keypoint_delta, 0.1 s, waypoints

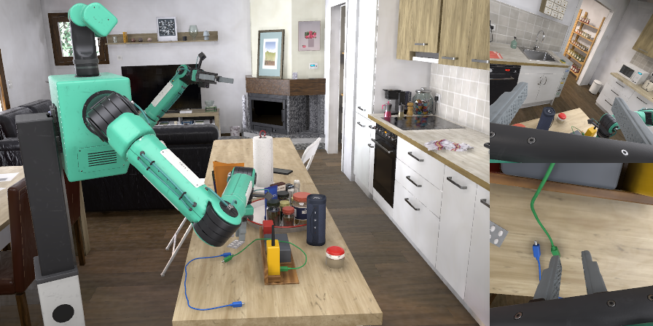R -36 654 1415, -8 100 -2, 32 1 -95, 27. L -102 161 1877, 77 7 -63, -61 -19 -77, 110. Base. Camera 767, -1 27 96, 100 3 0

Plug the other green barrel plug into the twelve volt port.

R459543527510501502515501504 L500500500 B500500500
